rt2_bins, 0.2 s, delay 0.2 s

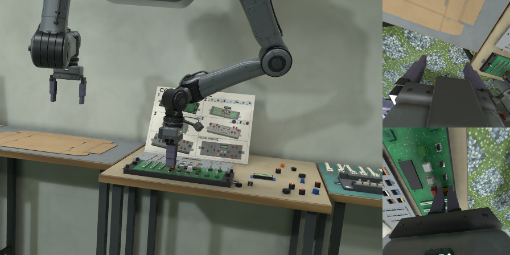R 123 -103 53, 0 -1 -100, -99 12 0, 11. L 253 300 215, 0 0 -100, 0 -100 0, 94. Base. Camera -1247 -235 401, 99 5 -16, 7 -99 8

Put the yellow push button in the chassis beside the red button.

0 128 128 125 128 128 128 255 128 128 128 128 128 128 0 128 128 128
